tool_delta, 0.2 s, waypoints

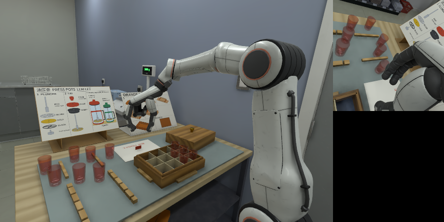R -99 252 732, 2 100 -2, -100 2 7, 49, tips 21 31 177, 34 102 178, 9 102 178, -14 57 94, -30 56 84. Base. Camera 1278, 1 23 97, 100 -6 0

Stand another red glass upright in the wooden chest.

R499553500498499500501t500500500i500500500m500500500r500500500l499500500 B500500500
